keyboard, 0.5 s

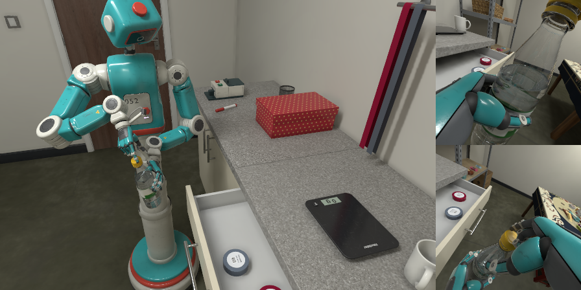R -235 467 704, 47 88 0, 1 0 -100, 35, tips 9 3 82, 7 67 82, 4 28 49, -6 27 43, -14 25 39. L -234 587 704, -45 40 -80, -87 1 49, 49, tips 9 -2 83, 14 -62 84, 1 -60 84, -9 -61 81, -19 -69 67. Camera 773, 0 53 85, 100 0 0

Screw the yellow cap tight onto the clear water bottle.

R> x2 index 2 -4 1 L> x15
